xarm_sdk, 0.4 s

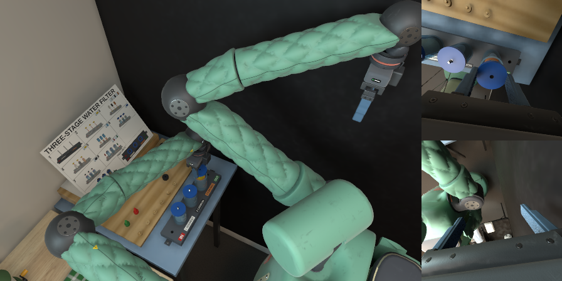R 102 -365 1523, 0 0 -100, 0 -100 0, 110. L 550 -255 1034, 0 0 -100, 6 -100 0, 54. Base. Camera 133 316 2059, 34 -54 -77, -86 -51 -2
right.set_servo_cartesian([102.1, -365.2, 1522.7, -179.9, 0.1, 0.0])
right.set_gripper_position(850)
left.set_servo_cartesian([549.9, -254.6, 1034.3, 179.7, -0.2, 3.7])
left.set_gripper_position(419)
base.move(0.0, 0.0, 0.0)

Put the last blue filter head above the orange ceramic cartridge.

right.set_servo_cartesian([102.7, -365.3, 1522.6, -180.0, 0.1, 0.0])
left.set_servo_cartesian([549.6, -255.3, 1017.0, 179.7, -0.1, 3.7])
left.set_gripper_position(399)
base.move(0.0, -0.1, 0.0)
